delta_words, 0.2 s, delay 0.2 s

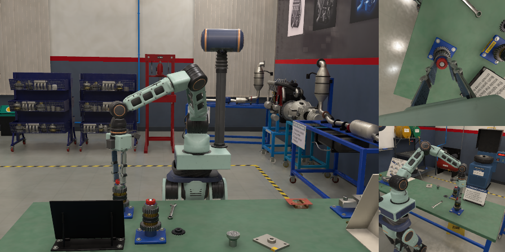R -279 469 1558, 0 100 0, 74 -1 -68, 34. Base. Camera 628, 0 16 99, 100 -2 0

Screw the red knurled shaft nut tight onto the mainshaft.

R left 1 away 2 ccw 3 open 8 B500500500
